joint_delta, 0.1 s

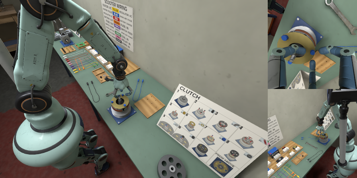R joints 11 18 126 3 29 -21, 364 -69 126, 0 1 -100, 99 13 0, 39, tips 0 -27 132, 24 14 132, -23 14 132. Torso joints 289. Base. Camera 109 -535 736, 41 55 -73, 79 -61 -2

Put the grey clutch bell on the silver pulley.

R510467491498542487501t500500500i500500500m500500500 B500500500
